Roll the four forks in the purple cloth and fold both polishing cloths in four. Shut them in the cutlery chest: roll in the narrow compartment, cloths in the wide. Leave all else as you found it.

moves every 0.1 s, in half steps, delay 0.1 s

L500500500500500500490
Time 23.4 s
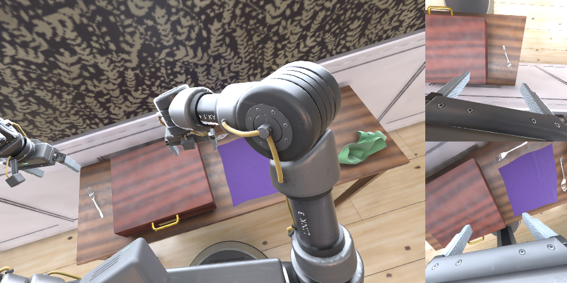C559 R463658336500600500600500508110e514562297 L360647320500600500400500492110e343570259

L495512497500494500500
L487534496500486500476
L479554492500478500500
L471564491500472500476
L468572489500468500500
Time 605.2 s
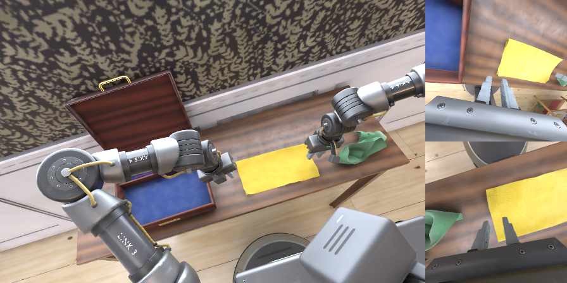C559 R565711349488599497403488480028e627612352 L485689324526596507592474528020e416597294

R500508500 L491494500
R499522502 L473482500
R498532504 L458474500499500502500
R498534504 L447468499
R499528502 L440468500498500504503
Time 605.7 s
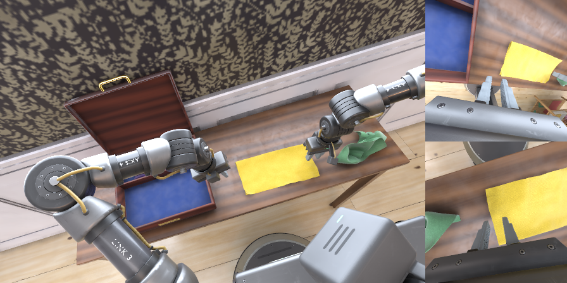C559 R565717349489599497403488480028e626616354 L478685324525597506593474528020e411595288

R500520500 L433472501500500504500e471484450
R500514500 L428474501500500504504
R500510500 L423476499498500504500
R500508500 L428478499498500504500
R500508500 L436484498498500504500
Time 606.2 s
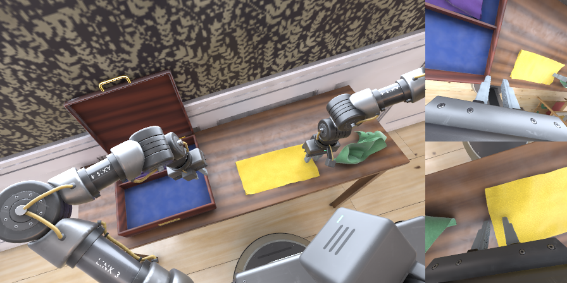C559 R565721349488599497403488480028e625619355 L460678324522597505593477528024e403594275

L456488499
L479494501
L495500502
hold
hold
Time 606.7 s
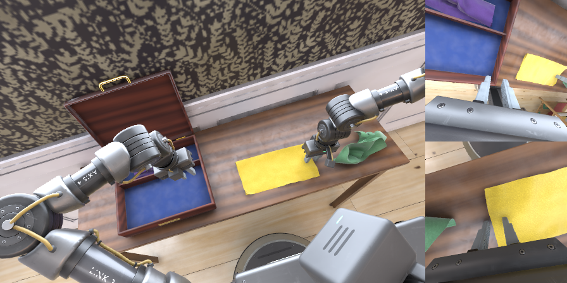C559 R565721349489599497403488480028e625619355 L454677324521598505593478528024e402594272

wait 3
L501500503
hold
L502500501
hold
hold
R500504500499500502495
R498504499499500502491
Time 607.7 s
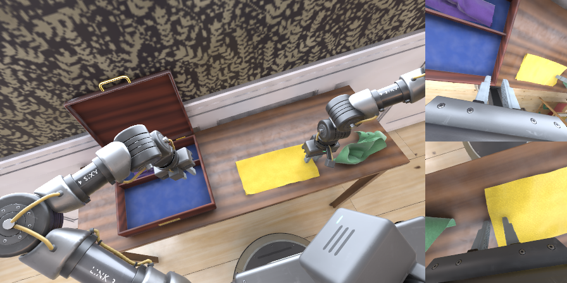C559 R565721349488599497403488480028e625619355 L454677324521598505593478528024e402594272

R496504498
R494504499500500500495
R492504498
R494504499500500500495e490496502
R492504498
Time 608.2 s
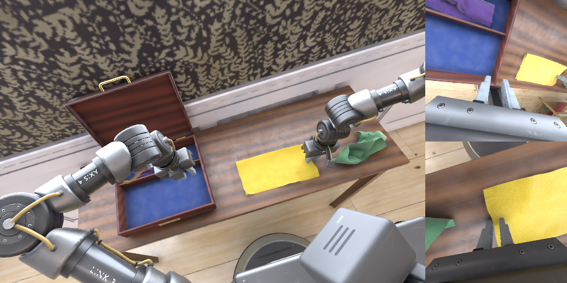C559 R564721349489599497403488480011e624619355 L454677324521598505593478528024e402594272

R494504499499500502496
R494504499
hold
R496506498
R496506498
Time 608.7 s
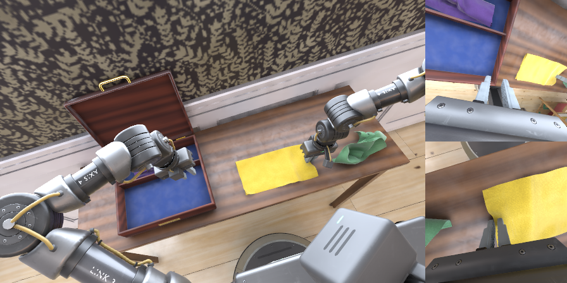C559 R563721349488599497403487480008e623619355 L454677324521598505593478528024e402594272

R496506498
hold
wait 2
R500500500
R500492500
R500486500
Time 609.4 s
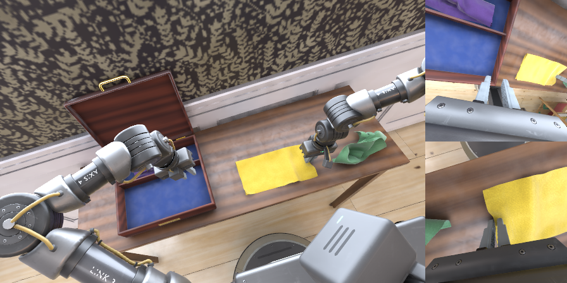C559 R563720349488599497403487480006e623618355 L454677324521598505593478528024e402594272

R498480499
R498472499502500496495
R496468498501500494500
R495468497502500492500
R494472499502500492500
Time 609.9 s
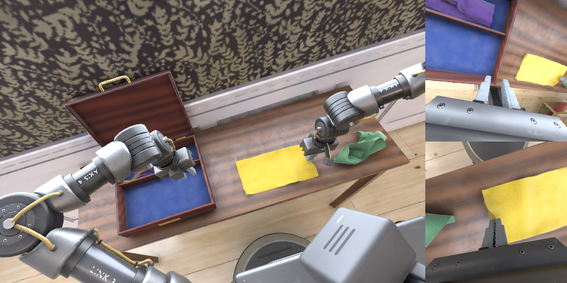C559 R562714349491600498402491480002e621613354 L454677324521598505593478528024e402594272

R498484499
hold
hold
R500500500
hold
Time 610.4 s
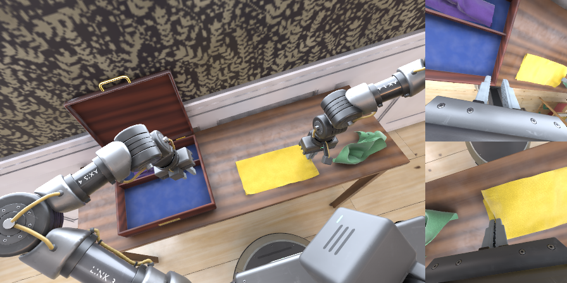C559 R562712349493600498402493480002e619611354 L454677324521598505593478528024e402594272

hold
R498500499
hold
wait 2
R505512503502500496500
R512522503501500494510
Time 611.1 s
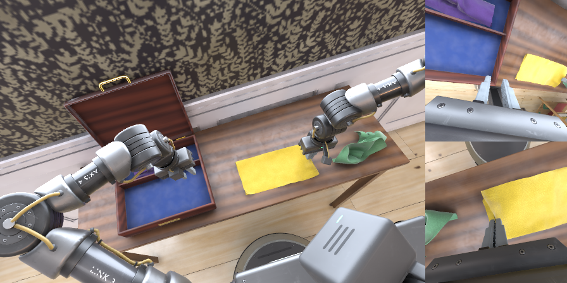C559 R562712349494600499402494480002e618611354 L454677324521598505593478528024e402594272

R508520502501500494508
R502508501503500495523
R498500499
R495498497501500498524
R495500497
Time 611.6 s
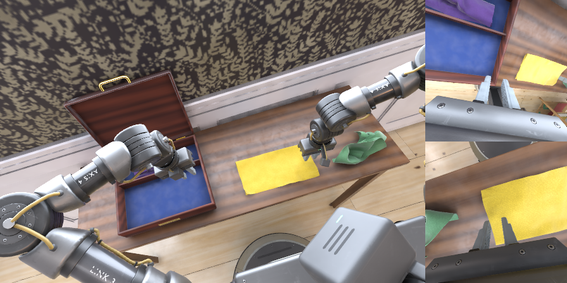C559 R562715349498600500402498480035e615612355 L454677324521598505593478528024e402594272

R494502499
R494506499
R492510498
R495514497
R496514498
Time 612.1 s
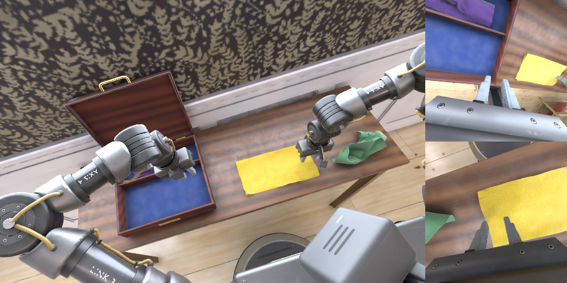C559 R561717348498600500402498480034e613614356 L454677324521598505593478528024e402594272

hold
hold
R500500500
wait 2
R500504500
R498510499e488500501
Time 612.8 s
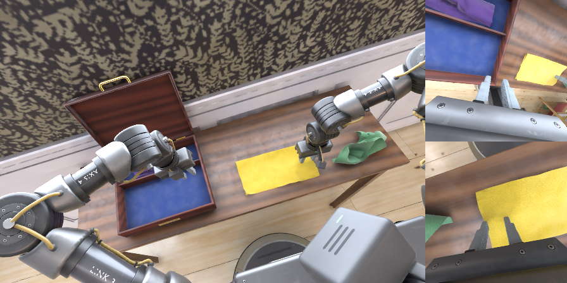C559 R560718348498600500402498480034e612615356 L454677324521598505593478528024e402594272

R498514499501500498500e488502503
R500512500
R501512498
R500510500
hold
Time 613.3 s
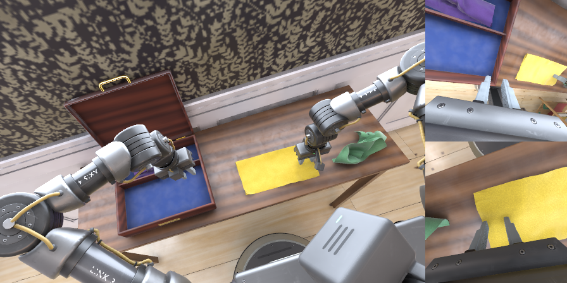C559 R560721348499600500402499480035e610616357 L454677324521598505593478528024e402594272

hold
hold
R498504499500500500496
R498504499500500500492
hold
R496504500499500502496
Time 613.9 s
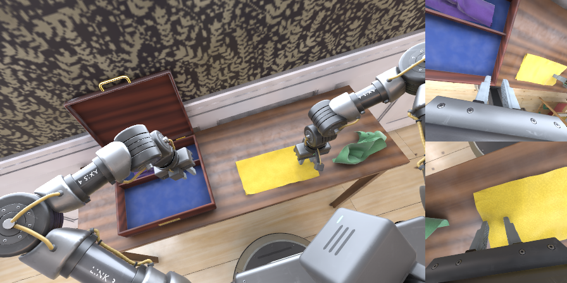C559 R560721348499600500402500480027e610616357 L454677324521598505593478528024e402594272

hold
R496504500500500500496
R496504498
R496504500500498500495
R496504498
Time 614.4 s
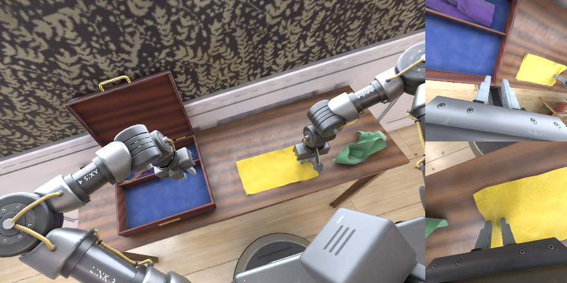C559 R559721348500600500402500480016e609616357 L454677324521598505593478528024e402594272

R496504498499500502496
hold
R497504501499500502497
R496504500
R496504500500500500497
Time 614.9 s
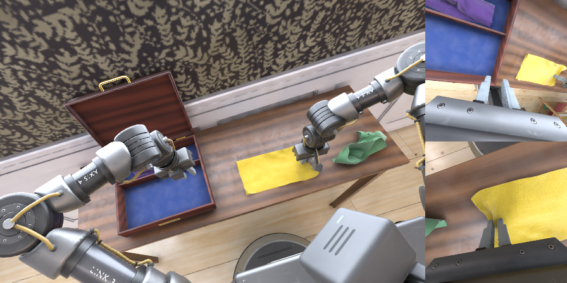C559 R559721348499600500402499480009e609616357 L454677324521598505593478528024e402594272

hold
R498504499
R496504498
hold
hold
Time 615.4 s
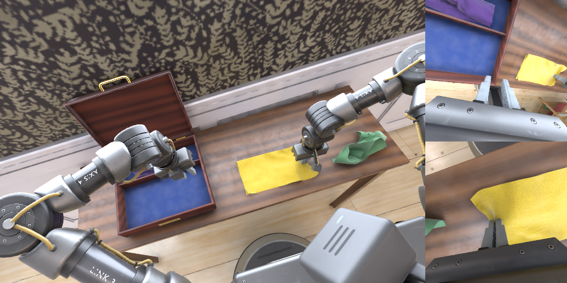C559 R558721348499600500402499480003e608616357 L454677324521598505593478528024e402594272

hold
hold
R500496500
R500488500
R499480502
R498472499
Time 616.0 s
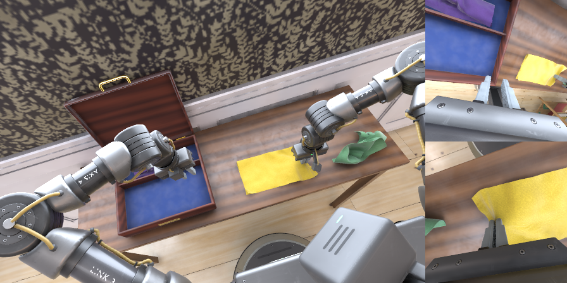C559 R558719348499600500402499480003e608615357 L454677324521598505593478528024e402594272

R496460498
R492452498
R487450498
R486456498499500497500
R492472498
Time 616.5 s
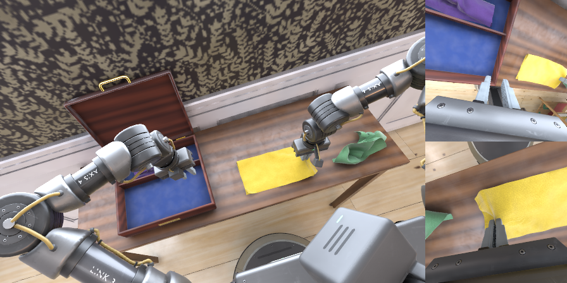C559 R556709347499600500402499480003e608607354 L454677324521598505593478528024e402594272

R497488501
hold
hold
hold
hold
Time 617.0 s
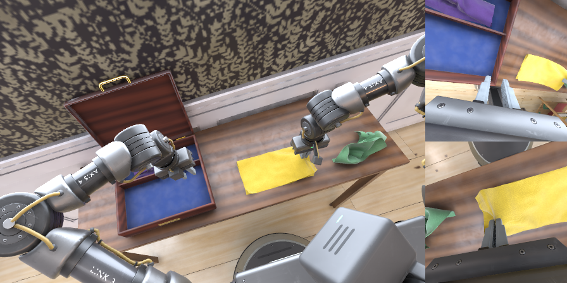C559 R555707348500600500402500480003e608605354 L454677324521598505593478528024e402594272

R503516499
R507534499e497520507
R511544501
R510542503
R509538500
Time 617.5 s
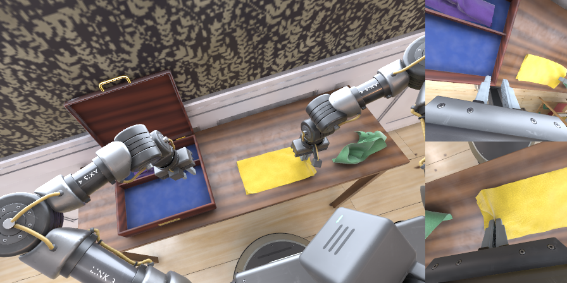C559 R557714348500600500402500480003e607611356 L454677324521598505593478528024e402594272

R509530500
R509524500
R508516502500500500505
R506510501
R505504503502500501513
